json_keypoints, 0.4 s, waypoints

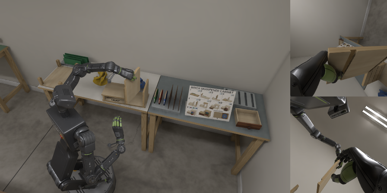R 330 -187 278, 73 67 14, -32 16 93, 53, tips 15 13 124, 21 79 125, 4 83 125, -13 85 122, -27 85 110. L 590 -63 486, 68 20 -71, -28 96 1, 12, tips 14 -33 124, 24 -60 126, 6 -61 125, -10 -43 56, -22 -41 51. Base. Camera -171 -1032 1528, 48 51 -71, 74 -67 1
{"right": {"points": [242.5, -267.3, 261.3, 342.1, -193.2, 243.8, 318.7, -181.5, 311.9], "thumb": [15.1, 12.9, 124.4], "index": [20.9, 79.3, 125.3], "middle": [4.2, 82.6, 125.2], "ring": [-12.8, 84.6, 121.9], "little": [-27.4, 85.2, 109.8]}, "left": {"points": [508.9, -87.9, 571.2, 585.4, -47.9, 486.3, 594.6, -78.7, 486.1], "thumb": [14.2, -33.2, 124.3], "index": [24.0, -60.1, 125.5], "middle": [5.7, -60.7, 125.0], "ring": [-10.2, -43.0, 55.7], "little": [-21.8, -41.5, 50.9]}, "base": [0.0, 0.0, 0.000]}

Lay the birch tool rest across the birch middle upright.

{"right": {"points": [257.4, -269.6, 258.8, 364.0, -208.4, 241.0, 338.0, -181.5, 293.1], "thumb": [15.6, 20.3, 123.4], "index": [20.8, 74.0, 124.8], "middle": [4.2, 76.3, 124.8], "ring": [-12.8, 78.0, 121.9], "little": [-27.5, 80.3, 108.8]}, "left": {"points": [496.3, -148.5, 497.1, 573.0, -110.6, 412.3, 579.7, -130.0, 412.2], "thumb": [15.4, -61.2, 112.3], "index": [21.2, -46.2, 120.5], "middle": [5.9, -48.2, 119.0], "ring": [-10.4, -43.2, 55.2], "little": [-21.4, -41.5, 51.0]}, "base": [-0.1, 0.1, 0.000]}
